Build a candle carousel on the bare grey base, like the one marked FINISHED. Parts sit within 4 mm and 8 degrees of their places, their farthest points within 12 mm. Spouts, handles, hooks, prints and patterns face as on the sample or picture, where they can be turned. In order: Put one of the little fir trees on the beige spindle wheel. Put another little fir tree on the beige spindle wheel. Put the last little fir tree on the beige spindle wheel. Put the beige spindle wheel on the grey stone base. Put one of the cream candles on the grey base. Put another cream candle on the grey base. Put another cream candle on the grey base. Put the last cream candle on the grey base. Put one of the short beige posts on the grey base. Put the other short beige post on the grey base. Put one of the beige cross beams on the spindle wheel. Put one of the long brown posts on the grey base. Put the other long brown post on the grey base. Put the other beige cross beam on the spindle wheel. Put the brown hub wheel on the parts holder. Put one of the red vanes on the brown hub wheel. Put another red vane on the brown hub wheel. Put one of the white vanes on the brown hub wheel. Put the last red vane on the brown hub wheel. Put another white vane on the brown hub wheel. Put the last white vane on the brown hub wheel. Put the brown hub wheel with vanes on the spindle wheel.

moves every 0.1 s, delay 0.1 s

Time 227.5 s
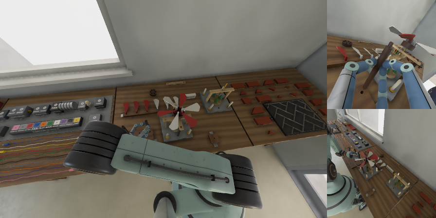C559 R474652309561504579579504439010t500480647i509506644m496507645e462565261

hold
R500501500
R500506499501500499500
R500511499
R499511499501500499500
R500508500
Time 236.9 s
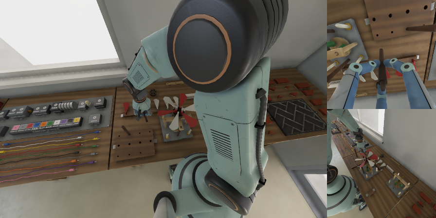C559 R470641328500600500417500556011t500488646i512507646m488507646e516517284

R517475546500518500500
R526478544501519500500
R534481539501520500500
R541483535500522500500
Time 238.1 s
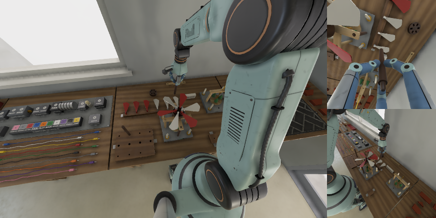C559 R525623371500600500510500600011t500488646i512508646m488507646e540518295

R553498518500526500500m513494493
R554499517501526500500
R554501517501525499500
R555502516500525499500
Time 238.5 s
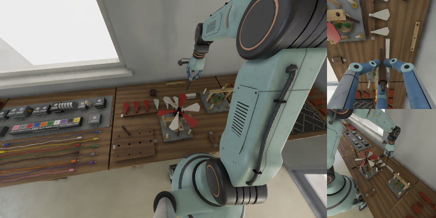C559 R549622379499600500547500588011t500488646i512508646m488507646e549520300

R554503516500524499500
R553504517500523499500
R554507517500522500500
R553510517500521500500
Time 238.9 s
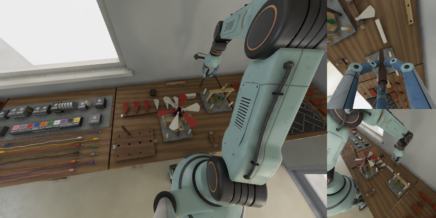C559 R572624386499600500575501566011t500488646i512508646m488507646e559526307

R552514518501519499500
R550519518501517499500
R545527517500515499500
R538535515500513499500
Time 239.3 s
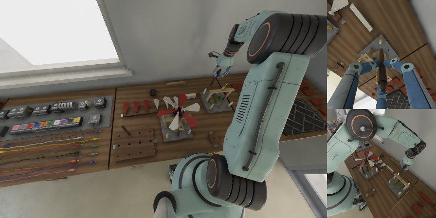C559 R594633393500600500590501544011t500488646i512508646m488507646e569537315

R526541511501511500500m513495493
R514540507501508500500
R505530503501504499500
R501519501500502499500
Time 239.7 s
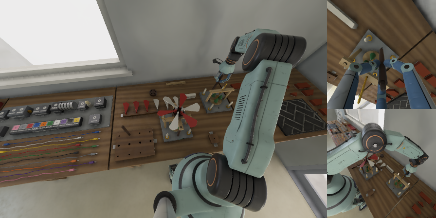C559 R602648396499600500594501533011t500488646i512508646m488507646e574547321

R499509500
R500503500
hold
hold
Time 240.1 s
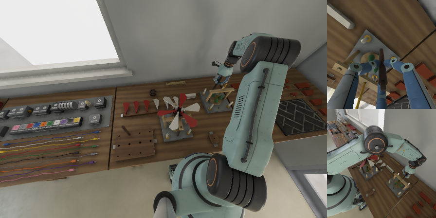C559 R602651396500600500595500532011t500488646i512508646m488507646e575550322

R499503499500500497500
R499505499499500495500
R499504500
hold
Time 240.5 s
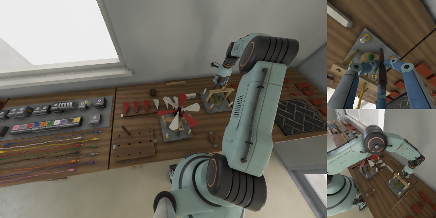C559 R602652396504600499595496532011t500488646i512508646m488507646e574549323

hold
hold
R500500499499500498500t500509496i486494492m516494491
R501501499498500497500t500514493i481491488m521491487
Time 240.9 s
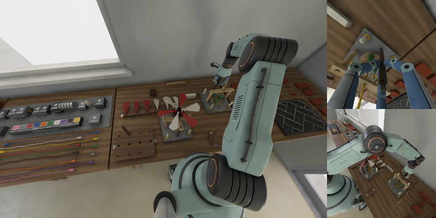C559 R602653396506600498595495532011t500488646i512508646m488508646e573550323

R500502500i480491488m522490486
R500504500
R500507500i481491488m520490487
R500510500t500512494i482492489m520491488
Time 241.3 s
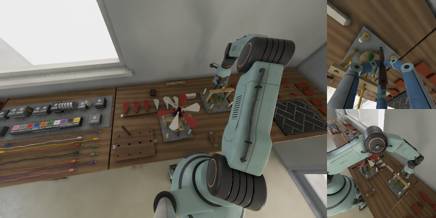C559 R602654396507600497595494532010t500489646i512508646m489508646e573550323

R500511500m519491488
R500514499
R500518500
R500517500t500514493i480491489m522488486
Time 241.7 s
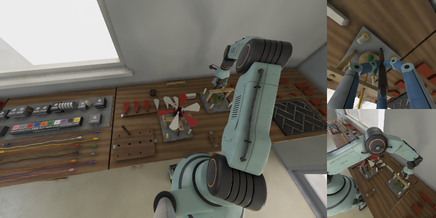C559 R602657396507600498595494532010t500489646i511508645m489509646e573552325

R500512500t500514492i480491488m522486485
Rt500515492m521483484
R500507499m520482485
Rm519482485
Rt500514492i482492490m518482486
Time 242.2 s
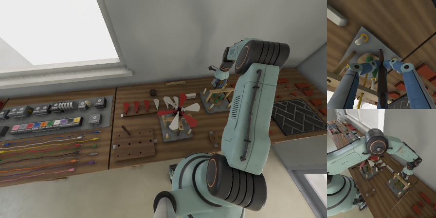C559 R602659396507600498595494532010t500489646i510507644m490511645e573553325

R500505500t500513494i484493492m516483488
R500502500t500512494i486494493m515483489
R500500500t500511494i487495493m514484489
R500499499i487496494m514484490
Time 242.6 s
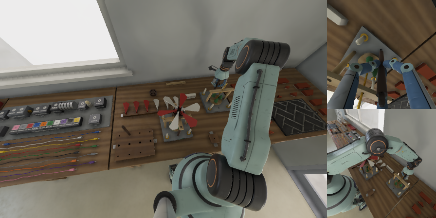C559 R602659396507600497595494532010t500488646i510507644m490511646e573553325

R500499500i488496494m513485490
R499499501t500512494i489497495
R498499501i490497495
R497500501
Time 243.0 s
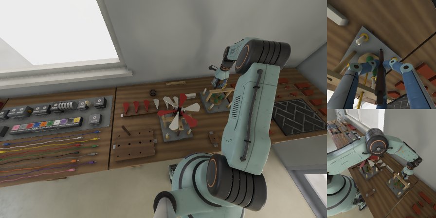C559 R602659396507600497595494532010t500487646i509507644m488509646e573553325

R498500501m513485490
hold
hold
Ri491497496
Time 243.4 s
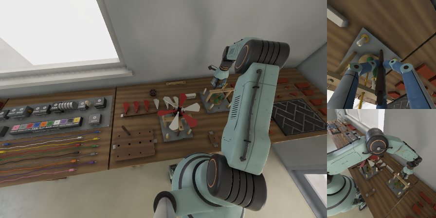C559 R601658396507600497595494532010t500487646i509507644m488509646e573553325

Rt499511495i493497497m512486491
Rt499510495i495498498m511487492
R499501501t499509496i497499499m510488493
R499503501t499507497i499500500m508490495
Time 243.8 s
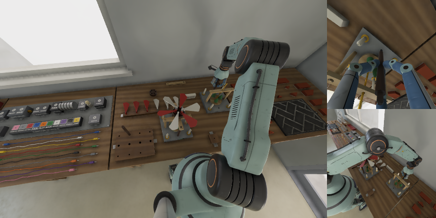C559 R601658396507600497595494532011t500487647i509507645m487508646e573553325

R499504501t499506497i501501500m506492496
R500506500t499506497i501500500
R500508500t499507497i500499500m507491496
Ri497497498m509491494
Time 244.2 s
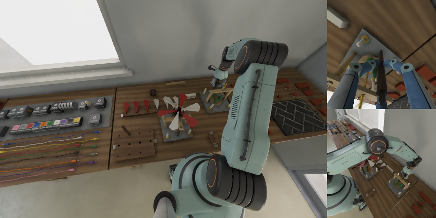C559 R601659397507600497595494532012t500487646i511509646m487507646e573554326

R500502500i493495496m509496495
Ri492493495m509499496
Rt499504498m508501497
hold
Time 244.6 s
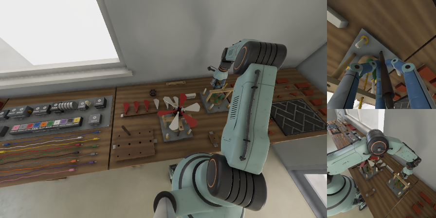C559 R601661397507600497595494532010t500489646i514510647m489502644e573554326

R500500500
R500499500m508501498
R500499501
R500499503m508502498
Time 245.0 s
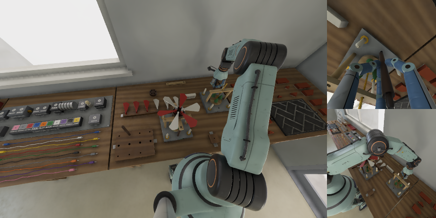C559 R601661396507600497595494532011t500489646i515509647m489504645e573554326

hold
hold
hold
R500500499t500503499m507502497
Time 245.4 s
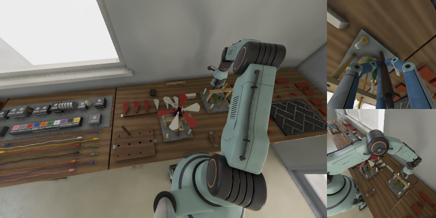C559 R601660397507600497595494532011t500489645i515509647m490505645e573555326

R501500498
hold
R500501499t500502499i491495496m505501498
R500503500t500501500i492496497m504501499
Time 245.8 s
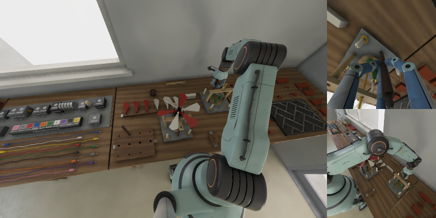C559 R601660397507600497595494532011t500489646i516509647m490507645e573555326

R500503500
R500502500i491495496
Ri490495495
hold
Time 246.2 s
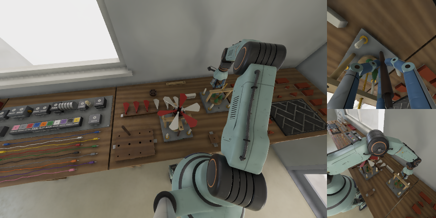C559 R601661397507600497595494532012t500489646i515508647m489507646e573555326

Rt500502499i491496496
Rm504500498
R501501499
R501502498
R502503497
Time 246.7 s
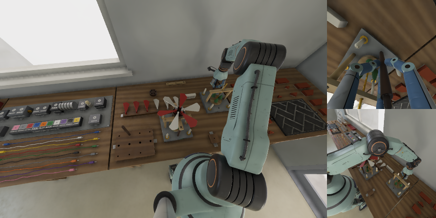C559 R601661397507600497595494532012t500488646i515508647m489508646e573555326

R502503497t500503498i490496495m506499498
R502504498i489496495m507498497
R501505498t501504498m507497497
R500507499i491496496
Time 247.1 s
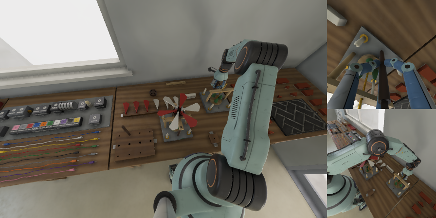C559 R602662396507600497595494532012t500488646i512508645m488509646e573554326

R500507499
R500506500i492497496
hold
hold
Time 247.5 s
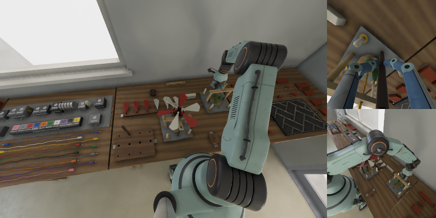C559 R602664395507600497595494532011t500488646i512508645m488509646e573555326

Ri493497497m507495497
hold
R500504500
R501505501m508494496
R501507501
R500509501
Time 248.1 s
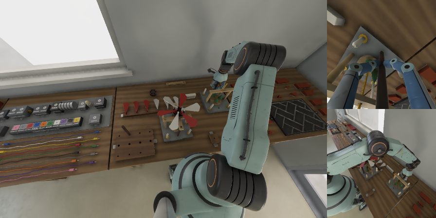C559 R602665396507600497595494532011t500488646i511508645m488509646e574556326

R500510500
R500511500
R500513500
R500513500t500505498i493498498
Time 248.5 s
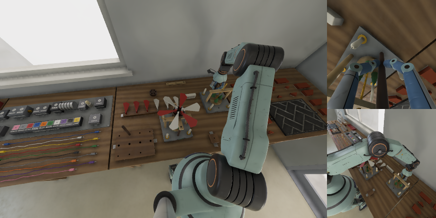C559 R602667396507600498595494532011t500488646i511508645m488509646e574557327

hold
hold
R500508500
hold
R501507500t500504498i495498498m506496497
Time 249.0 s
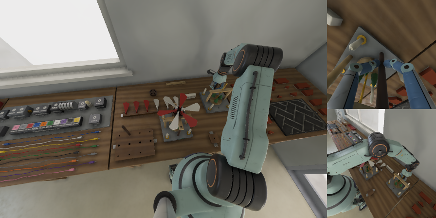C559 R602668396507600498595494532011t500488646i511508645m488509646e574558327

R501504500t500501499i498499499m502498499
R500501500t500499500i501501500m499501500
R500501500t500497500i503502500m497502500
R500501500t500495500i504503500m496503500
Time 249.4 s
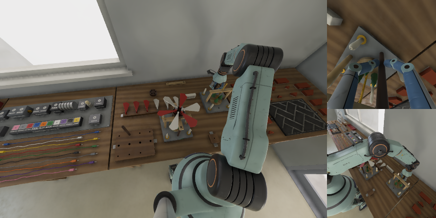C559 R602667396507600497595494532015t500486646i513509646m486509647e574557327

Rt500491500i507504500m494503500
Rt500494500i505502501m496501500
hold
Ri501499501
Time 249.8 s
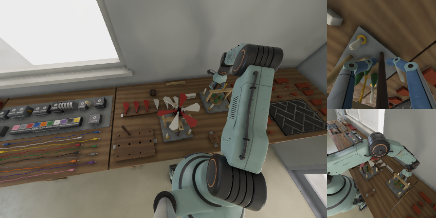C559 R602667396507600497595494532028t500478646i518512646m481511647e574558327

R500500500t500494500i506502500m494503500
R500495500t500486500i512506500m488507500
R500487500m489506500
R500473500
R500461499
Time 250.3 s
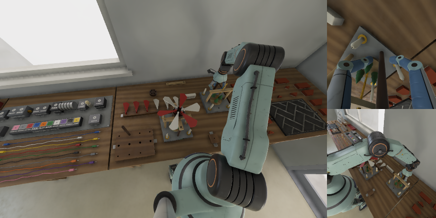C559 R602663395507600497595494532051t500466646i529516647m471517647e573554325

R500456499
R500457499
R500466500
R498476499
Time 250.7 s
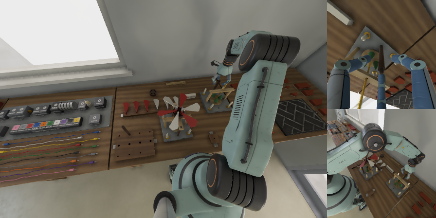C559 R602645395507600498594494532055t500464646i530518647m470518647e572545321

R491485498499499500500
R482490496500498500500
R468489492500496501500
R457486488499494501500
